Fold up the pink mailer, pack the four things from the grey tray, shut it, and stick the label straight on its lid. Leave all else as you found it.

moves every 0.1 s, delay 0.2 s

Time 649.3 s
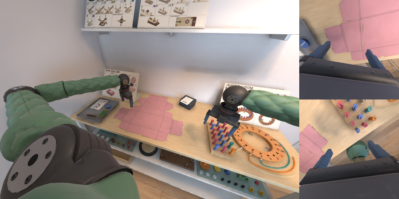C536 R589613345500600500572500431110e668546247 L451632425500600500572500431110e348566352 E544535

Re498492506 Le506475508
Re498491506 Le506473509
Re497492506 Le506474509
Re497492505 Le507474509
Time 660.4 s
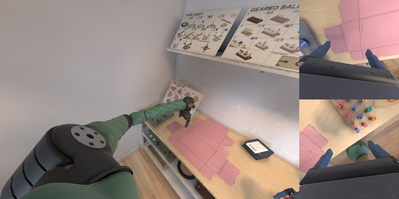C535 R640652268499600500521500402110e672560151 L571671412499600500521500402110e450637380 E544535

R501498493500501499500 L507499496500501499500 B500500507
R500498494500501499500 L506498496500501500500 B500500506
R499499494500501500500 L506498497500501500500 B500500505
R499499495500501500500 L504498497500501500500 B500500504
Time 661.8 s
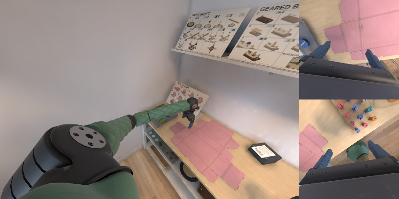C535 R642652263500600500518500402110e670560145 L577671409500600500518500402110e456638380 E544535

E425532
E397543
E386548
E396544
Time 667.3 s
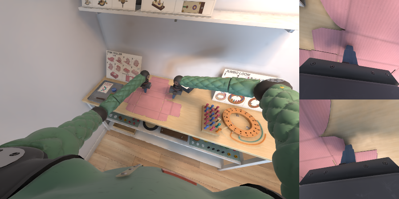C551 R555690418494600502594507468000e636581334 L486696442500600500595500468000e413643338 E508550

R466487510503500508500e485507509
R460494512e473506519
R462499512e469508520
R467508510e468513518
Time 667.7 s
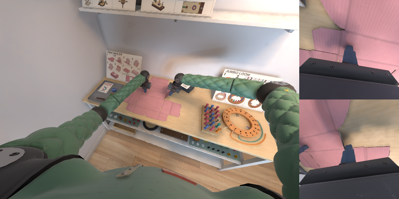C551 R544683422478597508592524469000e639583332 L486696442500600501595500468000e412643338 E508550

R470514508e467516516
R476518507e469516514
R482519505
R489517503
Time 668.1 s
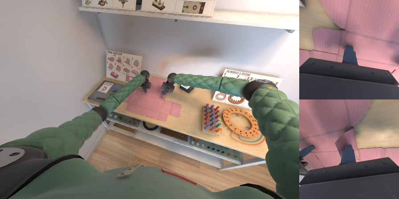C551 R531688426478597508592524468000e629586338 L486696442500600500595500468000e413643338 E508550

R494515501
R496510500
hold
R499504499
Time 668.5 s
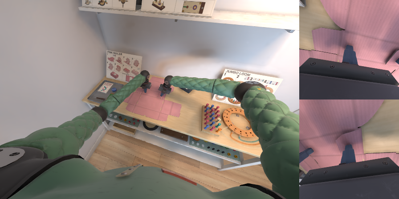C551 R527694428478597508592524468000e622591340 L486696442500600500595500468000e413643338 E508550

hold
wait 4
R504495497
R512478494
R525467490e525484491
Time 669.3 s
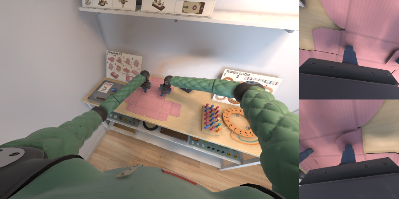C551 R527694428478597508592524468000e621591341 L486696442500600501595500468000e413643338 E508550

R535468487e530482487
R532478477498500496500
R513487463495500488500
R487496462494500483500
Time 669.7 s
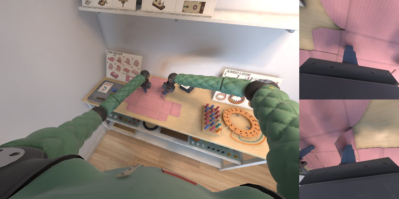C551 R536685424478597508592524468000e632584336 L487696441500600500595500468000e413643338 E508550

R467503475495499484500e460495528
R462509500496499489500 L495496499
R472515526 L488480502
R488519538 L474472508500500501500
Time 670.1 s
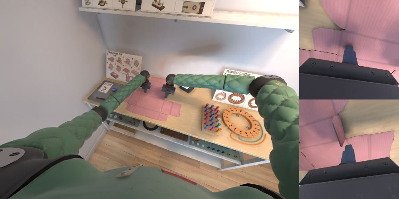C551 R534683412495600502595505468000e629579340 L486696442500600501595500468000e412643338 E508550

R500522533 L459479513501500502500
R504521521e474517507 L447491516501500503500
R504515509 L440495519501500503500
R501509501 L455496514501500503500
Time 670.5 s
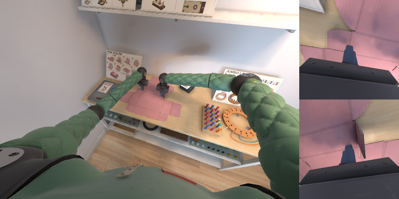C551 R528691424500600499595500468000e615584345 L477689444499600500595501468000e407640338 E508550

R500509499 L476497507
R500507499
hold
hold
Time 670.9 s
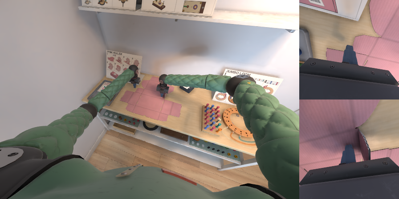C551 R529696427500600500595500468000e612586346 L459688450495600502595505468000e399636338 E508550

hold
hold
hold
hold
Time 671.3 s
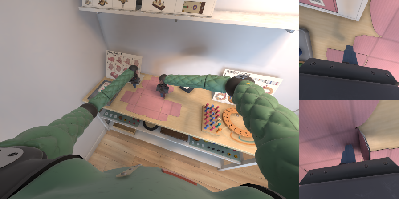C551 R529696427500600500595500468000e611587347 L458688451495600502595505468000e399636339 E508550

L502498499
hold
hold
hold
L500511499e507498504
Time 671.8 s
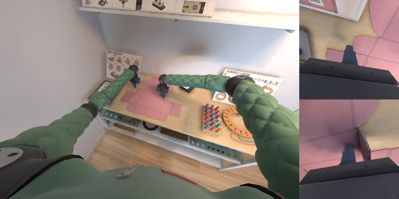C551 R529696427500600500595500468000e611587347 L459688451495600502594505468000e399636340 E508550

L500523498
L501523498
L503514498
L506504498
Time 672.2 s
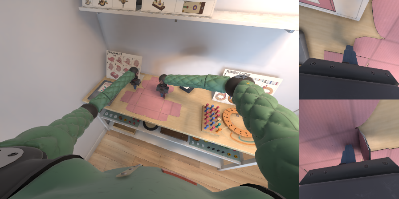C551 R529696427500600500595500468000e611587347 L459694451495600501595505468000e399636339 E508550

L508500497
L508498497
L508496497500500499500
L508490496499500497500
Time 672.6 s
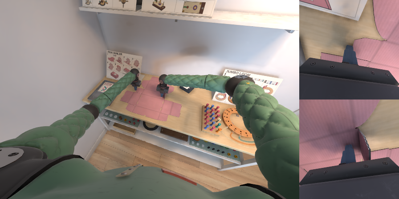C551 R529696427501600500595499468000e611587347 L460696451494600502595506468000e401638339 E508550

L509483496498500494500
L512479495496500489500
L515477494495500484500
L520478493494501481500
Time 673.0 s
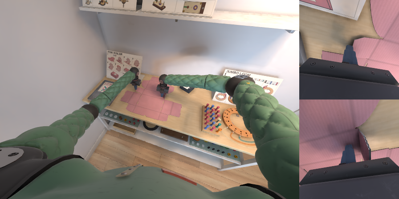C551 R529696427501600500595499468000e612587347 L461692450498600501595502468000e401637339 E508550

L526480491494501482500
L533485488496501488500
L538493487498500494500
L540503486
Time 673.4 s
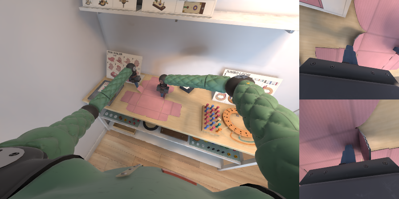C551 R529696428501600500595499468000e612587348 L468683448520598493593479469000e401638338 E508550

L536504487
L532511488
L528516489
L521519492
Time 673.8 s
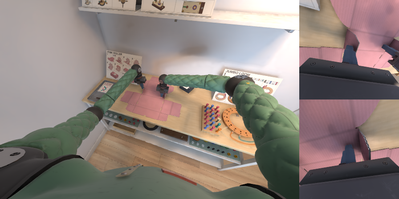C551 R528696428500600500595500468000e611587347 L482684443523597492592476469000e407641337 E508550

L515519494
L508516496
L505513497
L502508498
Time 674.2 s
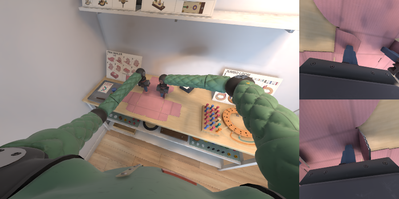C551 R529696428500600500595500468000e611587347 L490692440523597492592476469000e412645336 E508550

hold
hold
hold
hold
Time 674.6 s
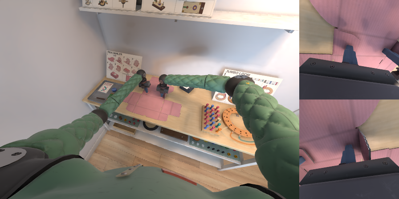C551 R529696428500600500595500468000e611587348 L491694441523597492592476469000e414645336 E508550

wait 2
L499499499
L490484502
L478467506
L463463510501500501500
L456475505501500504500
L462486481504502512500e469493495
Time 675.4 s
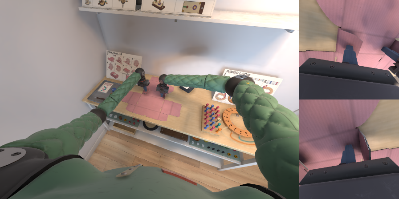C551 R528696427500600500595500468000e611587347 L486688442523597492592476469000e410644336 E508550

L475492455507505519500
R500506498 L485497444507516516500
R500505498 L490499449504528509500
R498496498 L492502454501535503500
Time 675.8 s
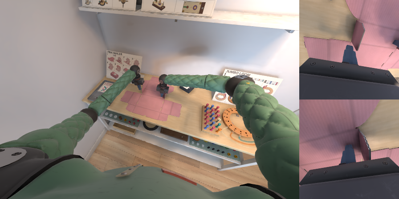C551 R529696427501600500595499468000e611587347 L473682438512599496593487467000e397642332 E508550

R494487497500500500526 L494502458500536501500
R488482494499496501500 L494502458499537500500
R482485490497492502540 L495501458499536500500
R476493486495489503540 L495502454499537500500
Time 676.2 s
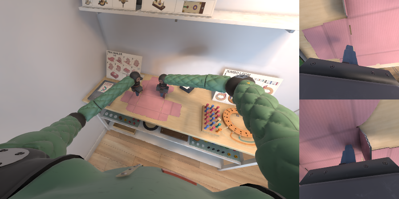C551 R528694427500600500595500468000e611586347 L468682415500600501570501429000e381640324 E508550

R472501484494487503540e475510507 L497503451498537500500
R471507483493485503540e473512506 L498506447497537500500
R473507485494486503537e473514506 L500508445497536500500
R483510489496491502500e478516503 L501510441497536500500
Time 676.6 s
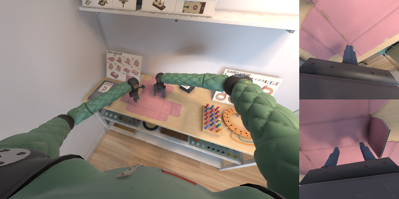C551 R518691422498600494598501482073e608586349 L466683397500600500525500403000e368636319 E508550

R494510495e485512501 L502508444497534500500
R501511499 L502504464497521500500
R502512499500500501500 L502501485498508500500
R502512499
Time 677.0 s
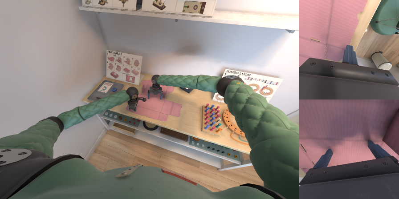C551 R511695418496599487600503495110e603589350 L467687375498600496475496403000e359633313 E508550

hold
hold
R501511499
hold
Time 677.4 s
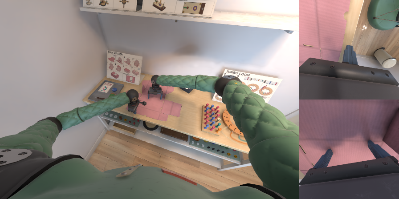C550 R511696420499599487600500495110e600590352 L467687372498600495468495405000e359632314 E508550

hold
L502513501
L503525502
L502524501
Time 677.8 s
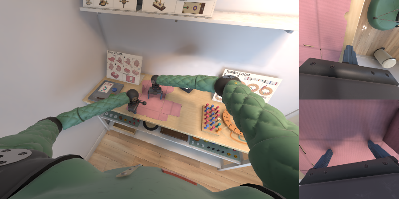C550 R511696420499599487600500495110e600590352 L467688373498600495468495405000e359632314 E508550

L501512501
L503505504
L504500507
L504498507
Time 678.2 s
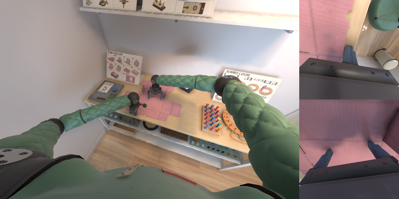C550 R511696420499599487600500495110e600590352 L467696374498600495468494405000e360635313 E508550

L502496504
L502490503502500499500
L502484503505500498500
L503480505509500497500
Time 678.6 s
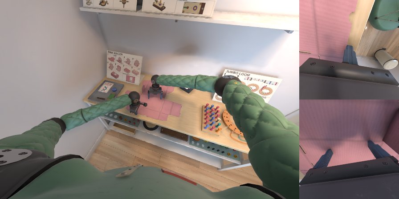C550 R511696420499599487600500494110e600590352 L468696376498600494468494405000e362635314 E508550

L505478507512500496500
L506476512515500494500
L508476517517500494500
L511477525514500495500
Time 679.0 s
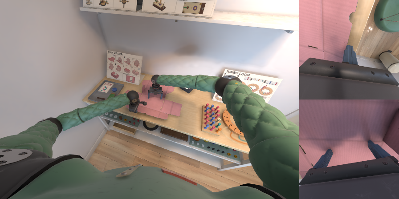C550 R512695421498599487600502494110e601590352 L469689377501600506468506405000e359633313 E508550

L514481530509500496500
L515489534
L516501536
L514510535501500499500
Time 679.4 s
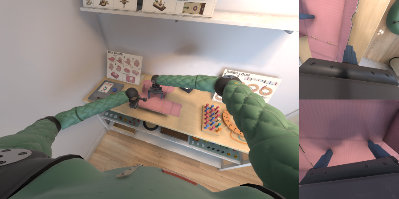C550 R512696421499599488600500495110e601590352 L472680387506597522469523408000e358631314 E508550

L512511533
L509516527
L508519523
L506521515
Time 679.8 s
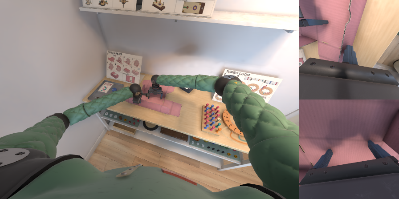C550 R511696420499599488600500495110e600590352 L476684400507597522469523408000e365633320 E508550

L504520510
L503521506
L502523505
L501522504
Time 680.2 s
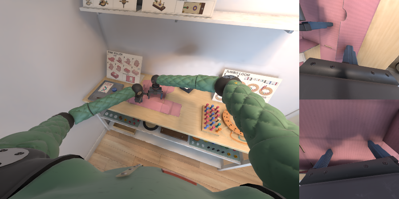C550 R512696421499599488600500495110e600590352 L478689407508597523469524408000e370635323 E508550

hold
hold
hold
hold
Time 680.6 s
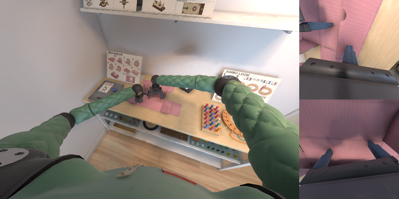C550 R511696422499599488600500496110e599590353 L479691408508597524469525408000e371636324 E508550

hold
hold
hold
hold
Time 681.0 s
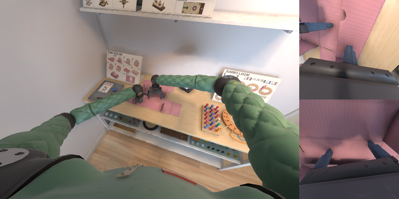C550 R511696421499599488600500496110e599590353 L479692409508597524469525408000e371636324 E508550

hold
hold
L500508498498500501500
L498498494491500504500
L496487488484500506500
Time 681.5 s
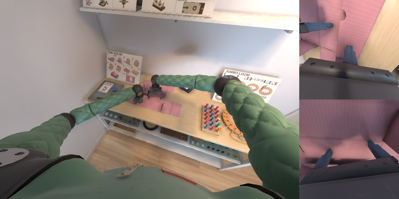C550 R511696421499599488600500496110e599590352 L479692408508597524469525408000e371636323 E508550

L494478480483500506500
L492473474486500505500
L488477467
L485486465497500501500
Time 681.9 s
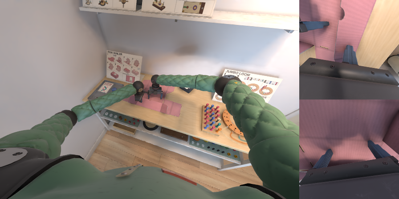C551 R511695420499599487600500496110e600589351 L477688403503600507468508406000e373634327 E508550

L481495462
L481500466
L487502478
hold
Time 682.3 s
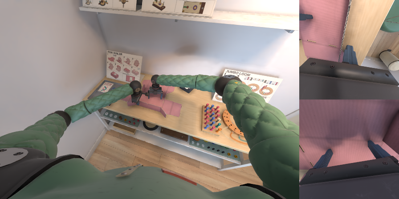C551 R511695420499599488600500496110e600589351 L471682390500600501468501405000e365631322 E508550

hold
L502499499
hold
hold
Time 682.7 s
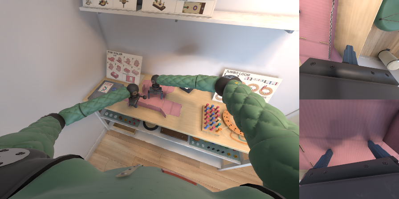C550 R512696420499599488600500496110e601589352 L468683385500600500468500405000e361631318 E508550

L487511507
L474523515
L466525522500497500500
L468518527500493500500
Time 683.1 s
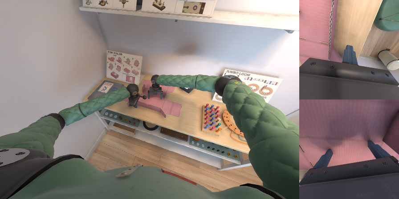C551 R511696420499599488600500496110e600589352 L466684385500600500468500405000e360630318 E508550

L479508535500487500500
L492502542500482501500
L509499544500479501500
L523499540501479500500
